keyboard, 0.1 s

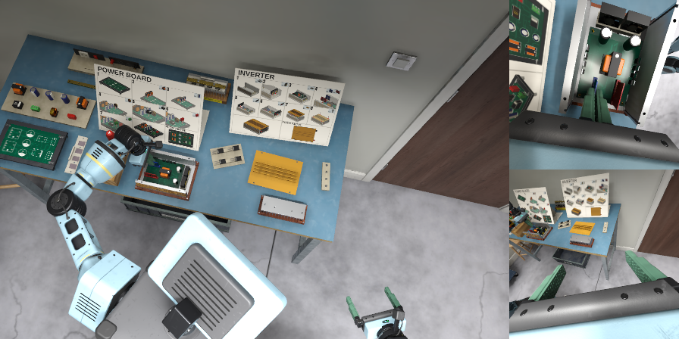R 421 1360 103, -19 57 80, 97 -1 23, 110. L -303 1676 634, 25 97 -6, -21 -1 -98, 2. Base. Camera 1738, 6 94 34, 100 -6 0

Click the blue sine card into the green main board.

L> f5 x2
